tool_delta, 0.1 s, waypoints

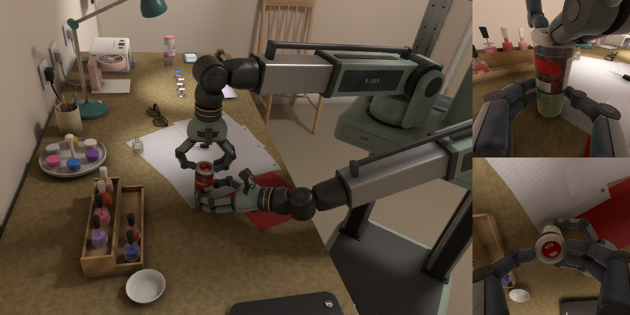R -30 540 693, -1 100 0, 99 1 15, 40, tips 0 -30 129, 12 28 131, -12 27 131. L -26 612 692, -91 22 35, 36 0 93, 39, tips 0 28 145, 12 -28 146, -12 -28 146. Camera 656, 5 58 81, 100 -8 0

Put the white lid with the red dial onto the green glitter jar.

R500500497499500500485t500509498i500493499m500493498 L500501500500500500486t500469486i500525491m500525491
